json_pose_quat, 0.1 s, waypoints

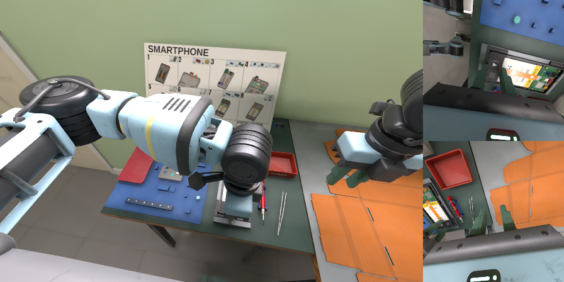R 436 -242 118, 0 0 -100, -1 -100 0, 30. L 375 -21 30, -4 0 -100, 100 -2 -4, 28. Base. Head 9 49. Camera 222 12 442, 65 10 -75, 15 -99 0
{"right": {"position": [0.436, -0.242, 0.118], "rotation": [0.001, -1.000, 0.007, -0.002], "gripper": 0.030}, "left": {"position": [0.375, -0.021, 0.030], "rotation": [0.013, -0.713, -0.701, 0.016], "gripper": 0.028}, "base": [0.000, 0.000, 0.000], "head": [0.152, 0.849]}

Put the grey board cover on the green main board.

{"right": {"position": [0.436, -0.241, 0.118]}, "left": {"position": [0.375, -0.021, 0.040], "rotation": [0.012, -0.713, -0.701, 0.016]}, "head": [0.166, 0.839]}
